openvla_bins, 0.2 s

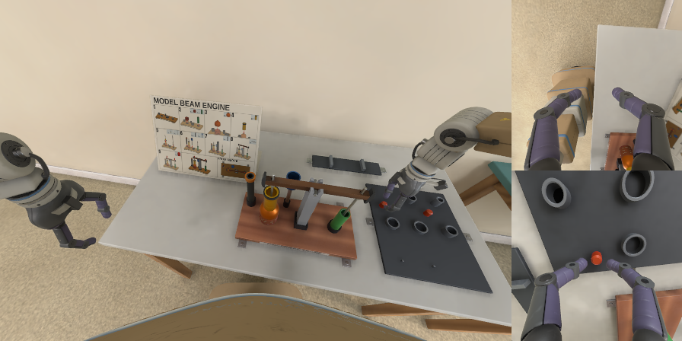R 440 101 633, 0 62 78, -34 74 -59, 29, tips 0 -23 146, 0 23 146. L -373 132 447, 0 62 78, 8 -78 62, 47, tips 0 32 146, 0 -31 147. Base. Head 0 52. Camera 1385, 0 -62 -79

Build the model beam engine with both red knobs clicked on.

128 134 135 128 128 128 58 128 128 128 128 128 128 128 128 128 128 128 128 94 128 128 128 128 128 128 128 128 128 128 128
